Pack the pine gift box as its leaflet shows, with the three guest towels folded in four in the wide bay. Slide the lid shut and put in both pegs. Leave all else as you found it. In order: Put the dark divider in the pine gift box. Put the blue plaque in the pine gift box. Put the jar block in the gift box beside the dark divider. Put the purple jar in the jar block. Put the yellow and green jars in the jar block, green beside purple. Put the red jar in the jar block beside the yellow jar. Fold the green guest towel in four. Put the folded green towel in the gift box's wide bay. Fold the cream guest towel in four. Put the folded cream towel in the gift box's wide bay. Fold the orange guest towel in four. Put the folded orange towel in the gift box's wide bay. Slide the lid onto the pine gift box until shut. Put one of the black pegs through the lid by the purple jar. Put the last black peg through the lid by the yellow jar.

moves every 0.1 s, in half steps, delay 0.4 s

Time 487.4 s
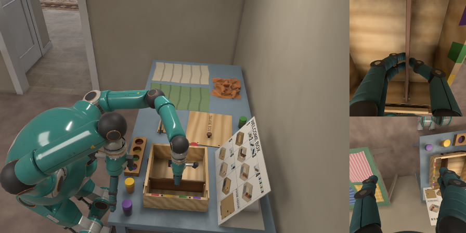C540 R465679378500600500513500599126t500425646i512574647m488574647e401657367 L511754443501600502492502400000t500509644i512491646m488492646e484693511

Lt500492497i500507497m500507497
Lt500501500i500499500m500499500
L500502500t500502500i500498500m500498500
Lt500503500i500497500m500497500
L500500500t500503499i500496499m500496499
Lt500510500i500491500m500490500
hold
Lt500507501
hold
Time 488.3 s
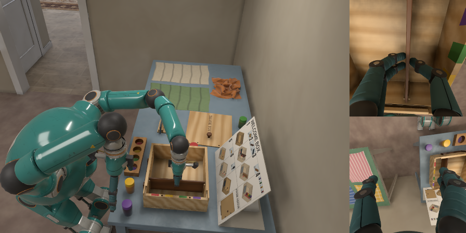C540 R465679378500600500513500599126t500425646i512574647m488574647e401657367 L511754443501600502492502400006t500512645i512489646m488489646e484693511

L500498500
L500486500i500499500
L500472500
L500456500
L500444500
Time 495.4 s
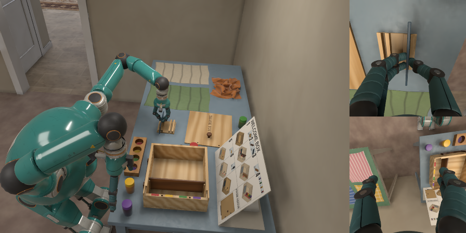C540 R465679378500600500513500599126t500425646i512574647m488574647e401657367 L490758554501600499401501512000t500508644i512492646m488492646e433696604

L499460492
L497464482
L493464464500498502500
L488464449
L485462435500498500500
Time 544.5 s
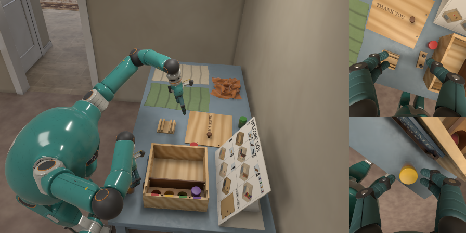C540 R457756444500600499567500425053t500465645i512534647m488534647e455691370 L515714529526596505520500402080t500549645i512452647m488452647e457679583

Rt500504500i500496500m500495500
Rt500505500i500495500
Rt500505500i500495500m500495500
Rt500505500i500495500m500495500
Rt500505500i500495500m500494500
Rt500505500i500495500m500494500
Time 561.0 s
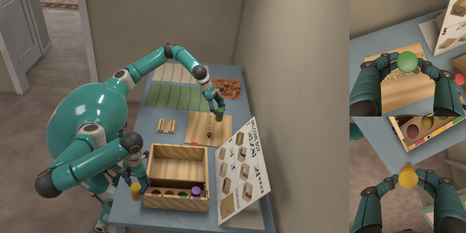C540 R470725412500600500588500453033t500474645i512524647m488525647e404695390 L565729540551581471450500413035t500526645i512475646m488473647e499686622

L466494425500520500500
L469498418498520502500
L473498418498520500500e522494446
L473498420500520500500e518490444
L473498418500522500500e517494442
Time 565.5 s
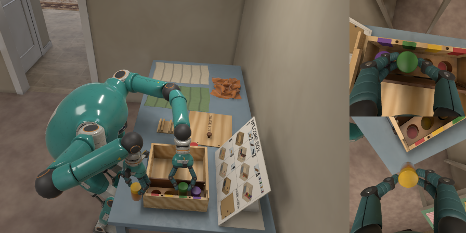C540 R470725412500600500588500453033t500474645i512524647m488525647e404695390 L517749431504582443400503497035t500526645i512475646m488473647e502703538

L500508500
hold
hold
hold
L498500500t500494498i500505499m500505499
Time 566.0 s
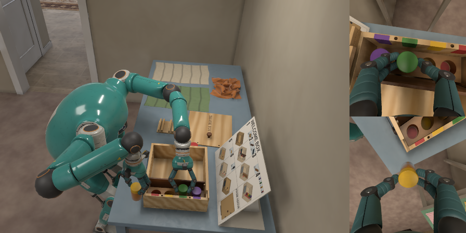C540 R470725412500600500588500453033t500474645i512524647m488525647e404695390 L517753431505582443400503497035t500526645i512475646m488474647e502704538

L496500500t500501500i500501500m500501500
Lt500502500i500498500m500498500
L498496500t500502500i500497500m500497500
L500486502t500502500i500497500m500497500
L500474504
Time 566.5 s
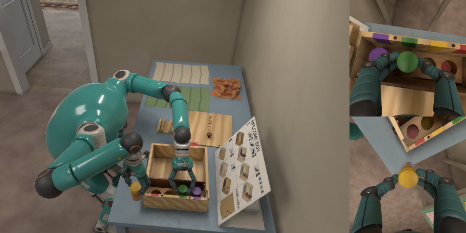C540 R470725412500600500588500453033t500474645i512524647m488525647e404695390 L517753431504582443400503496035t500527645i512475646m488473647e502705538

L500460506i500498500
L501452508
L501452510
L501454516t500501500i500499500
L502458524502498500500i500499500
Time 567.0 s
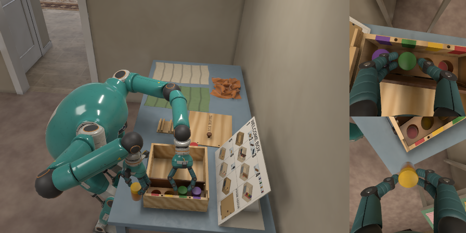C540 R470725412500600500588500453033t500474645i512524647m488525647e404695390 L516749432504582443400503497042t500530645i512472647m488470647e502703539

L501466534504494502500t500501500m500499500
L498470554504488502500t500501500i500499500
L498474572504486502500t500501500i500499500e517456567
L499476586506484504500t500501500i500499500m500499500
L499480592508482505500t500501500i500499500m500499500
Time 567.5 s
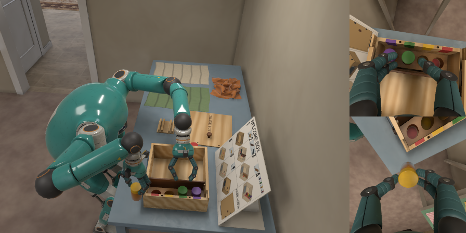C540 R470725412500600500588500453033t500474645i512524647m488525647e404695390 L517737437505583444400503495043t500531645i512470647m488470647e503696542

L500480594508482503500t500501500i500499500
R502500500 L500480594508482503500t500501500i500499500m500499500
R511500507500496500500 L498480595508482503500t500501500i500499500
R523500514500490500500 L498478595508482503500t500501500i500498500m500499500
R538498523498486500500 L500478594508482503500t500501500m500499500e490472577
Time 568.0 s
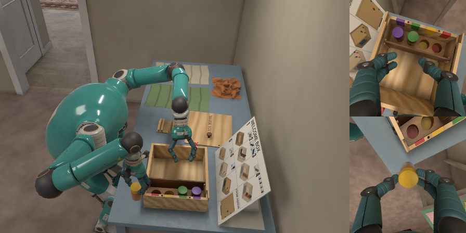C540 R470725412500600500588500453033t500474645i512524647m488525647e404695390 L516730458511586449402501480046t500532645i512469647m488469647e507686560

R549500530498482500500 L500480594506482505500t500501500m500498500e486474577
R557500537500478500500 L500482594506482505500t500501500m500499500e484480576
R563500539500474500500 L502484596508482503500t500502500i500499500m500499500e482486574
R566500541500474500500 L502488596508480505500t500501500m500499500e480490570
R566500541500474500500 L502494594509480509500t500501500i500499500e480496570
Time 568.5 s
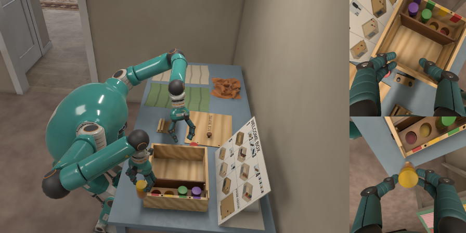C540 R477725416500600500592500460033t500474645i512524647m488525647e410694390 L516724484517589457407501464048t500533645i512468647m488468647e507678582

R561502537500476498500 L504496594509480509500t500501500i500499500m500499500e479500566
R555506534500476498500 L506498596511480509500i500499500m500499500e475502566
R540514525500482500500 L504500596509480509500i500499500m500499500e473506564
R525522516498490500500 L504498596509480509500t500501500i500498500m500498500e471508565
R515528509 L504498596509480509500e469510563
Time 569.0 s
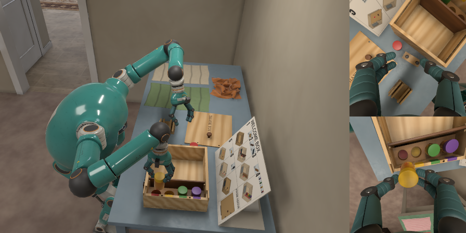C540 R494726427500600500599500483033t500474645i512524647m488525647e431693391 L517721511519592466415498447051t500534645i512467647m488467647e501674603

R508534505 L504500594509480509500t500502500e469514559
R504538502 L506500596509478509500t500501500e466514555
R500540500 L506500596509478509500t500502500i500499500m500499500e464514553
R498542500 L504498596509480509500t500501500e464516549
R500542500 L504498596509480509500i500499500m500499500e464518547
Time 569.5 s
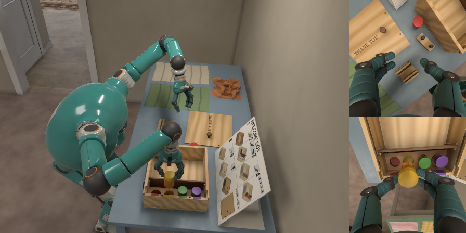C540 R502732432500600499600500494033t500474645i512524647m488525647e442694393 L518721538517596477427496432053t500535645i512465647m488465647e494676622

R500536500 L506500596509480509500t500501500i500499500m500499500e463518543
R500528500 L506500596511480509500i500499500m500498500e463518539
R500516500 L506498596511480509500i500499500e465518535
L506498596509478509500t500501500i500498500
L506500594509480509500
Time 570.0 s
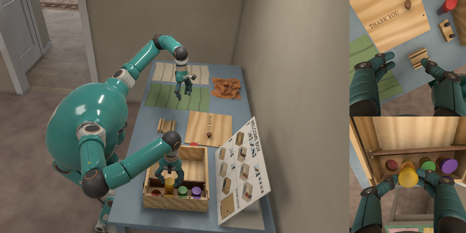C540 R502743432500600500600500494033t500474645i512524647m488525647e441696392 L519721564512598487443496418056t500537645i512464646m488464647e483681637

L505500590509482509500i500499500
L504500576507484507500
L503500562506486505500t500501500i500499500m500499500
L502500546506490504500
Ri500489496m500489497 L502500530504494504500
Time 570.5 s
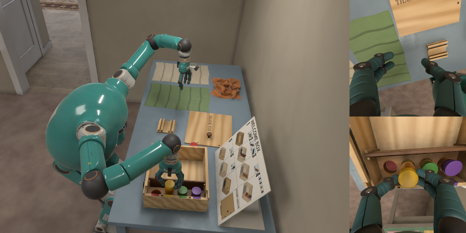C540 R502746432500600500600500494033t500474645i512524647m488525647e440697392 L520721591504600496459498409058t500538645i512463646m488463647e473687647

L501500514502496502500
L500500504
hold
hold
R500502502
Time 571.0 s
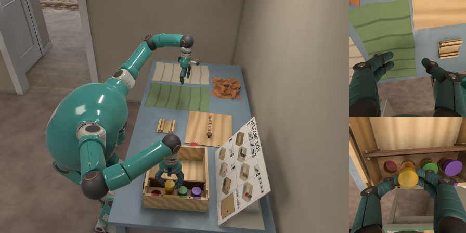C540 R502746432500600500600500494033t500474645i512524646m488525647e440697392 L521721604500600500469500405060t500539645i512462646m488462647e469689651

R500506504
R500512502
R500514500
R500516500
R500514500
R500514500
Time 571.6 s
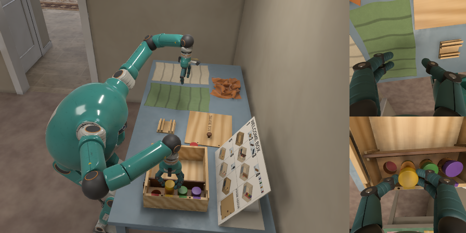C540 R502747433500600500600500494033t500474645i512524646m488525647e441697392 L521721605500600500469500405060t500539645i512462646m488462647e469690651

R500514500
R500516500
R500514500
R500508500
hold
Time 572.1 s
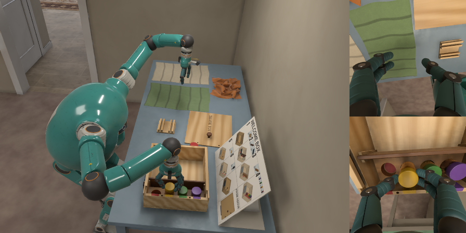C540 R502751433500600500600500494033t500474645i512524646m488525647e440698391 L521721604500600500469500405060t500539645i512462646m488462647e469690651

hold
Rt500510497i500492498m500492498
R498500500t500503499i500497499m500497499
R496500500t500499500i500501500m500501500
Rt500498500i500502500m500502500
Rt500497500i500503500m500503500
Rt500497500i500503500m500503500
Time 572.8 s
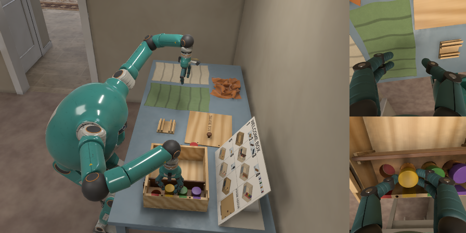C540 R502754433500600500600500494034t500474645i512524646m488525647e440699391 L521721604500600500469500405060t500539645i512462646m488462647e469690651

Rm500503500
hold
Rm500503500
hold
R500500500
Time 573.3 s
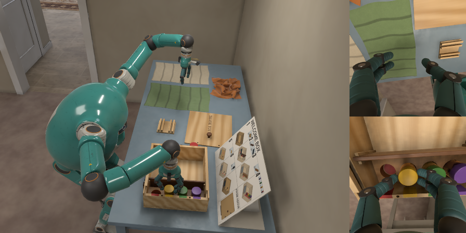C540 R502754433500600500600500494041t500470646i512528646m488528647e440699391 L521721604500600500469500405060t500539645i512462646m488462647e469690651

Rm500502500
hold
Rm500502500
hold
hold
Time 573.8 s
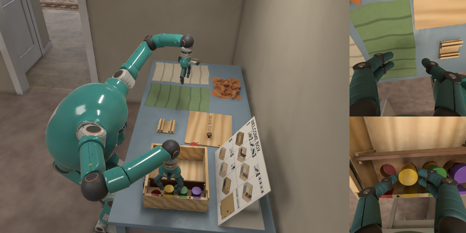C540 R502754433500600500600500494043t500469646i512528646m488530647e440699391 L521721604500600500469500405060t500539645i512462646m488462647e469690651

hold
R502488500
R500474500
R500462500m500499500
R500452500i500501500
R500452504
R503458510t500499500i500502500
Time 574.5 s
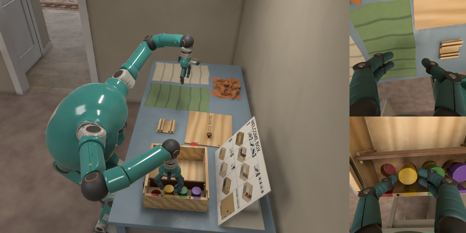C540 R502752433500600500600500494044t500469646i512529646m488531647e440699391 L521721604500600500469500405060t500539645i512462646m488462647e469690651

R510466521
R517474535t500498500i500502500m500501500
R526484554t500499500e550490522
R532494570t500498500i500502500m500502500
R534498575
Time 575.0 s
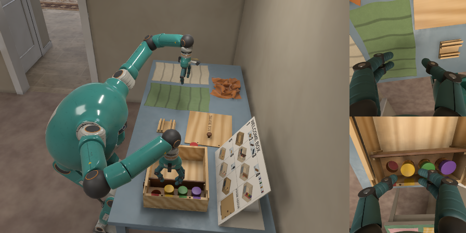C540 R503740434500600500600500494044t500469646i512530646m488531647e442697392 L521721604500600500469500405060t500539645i512462646m488462647e469690651

R536498577t500498500i500502500m500502500
R536498577
R536498577t500498500i500502500m500502500
R536498577
R534500577t500498500i500503500m500502500e552492552
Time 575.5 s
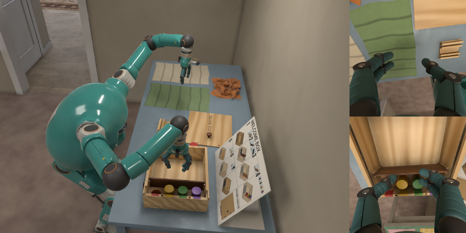C540 R510737451500600500600500494048t500467646i512532646m488532647e456695399 L521721604500600500469500405060t500539645i512462646m488462647e469690651

R534500577t500498500
R534498577t500498500m500502500
R536498577t500498500m500502500
R536498575t500498500i500502500m500503500
R534502573m500502500
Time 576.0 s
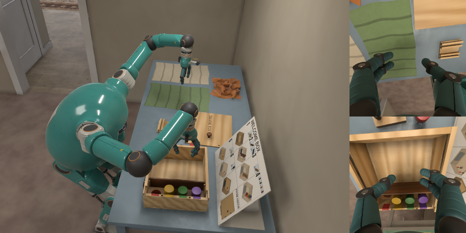C540 R520737472499600500600501494052t500465646i512534646m488534647e474694413 L521721604500600500469500405060t500539645i512462646m488462647e469690651

R530504570
R523514556
R515524541e515504533
R508536527
R504540524
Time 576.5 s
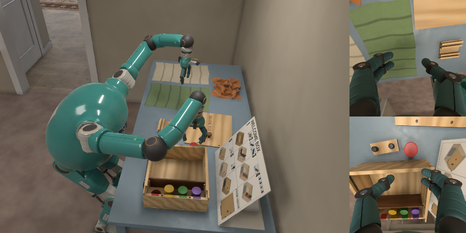C540 R530737493499600500600501494057t500462645i512536646m488537647e487694432 L521721604500600500469500405060t500539645i512462646m488462647e469690651

R503536518
R503526512
R500514506
R500506502
hold
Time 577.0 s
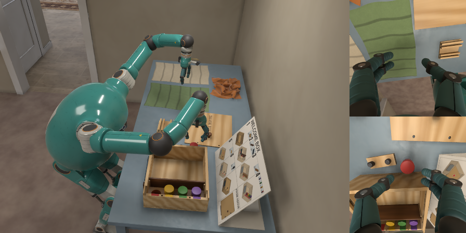C540 R533745503499600500600501494057t500462645i512537646m488537647e492696441 L521721604500600500469500405060t500539645i512462646m488462647e469690651

hold
R498512498
R498526496t500501500m500499500
R498536496502500500500t500504499i500497500m500497499
R498540496t500502500i500498501m500498500
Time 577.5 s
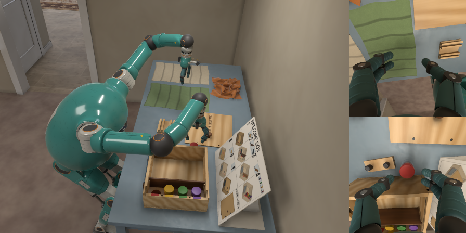C540 R533748504500600500600500494057t500462645i512537646m488537647e493698442 L521721604500600500469500405060t500539645i512462646m488462647e469690651

R496538496t500504500i500497500m500497500
R498530498t500500501i500499500m500499500
R498516500
Rt500499500
hold
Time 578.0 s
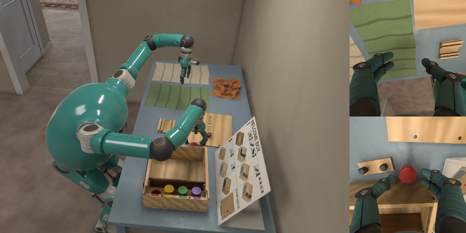C540 R532756503500600501600500495053t500465645i512535647m488535646e493702440 L521721604500600500469500405060t500539645i512462646m488462647e469690651

Rt500505499i500496500m500496500
Rt500505500i500495500
Rt500505500m500495500
Rt500504500i500495500m500495500
Rt500505500i500495500m500496500
Rt500505500i500495500m500496500
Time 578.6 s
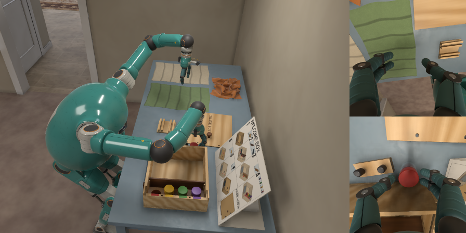C540 R532759503500600501600500495049t500467645i512533646m488533646e493704439 L521721604500600500469500405060t500539645i512462646m488462647e469690651

Rt500505500i500495500m500496500
Rt500499500i500501500m500496500
Rt500503499i500498499m500498499
Rt500508498i500494499m500495499
Rt500513496i500491498m500493498
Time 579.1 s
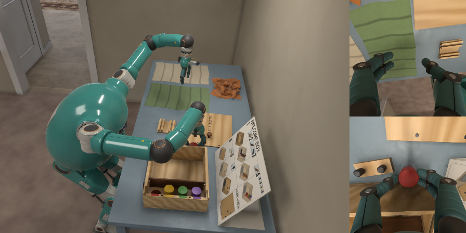C540 R532759503500600501600500494037t500473645i512527647m488527646e493704439 L521721604500600500469500405060t500539645i512462646m488462647e469690651

R500500500t500509498i500493499m500494499
Rt500509497i500492498m500493498
Rt500509498
hold
hold
R500486500t500510497
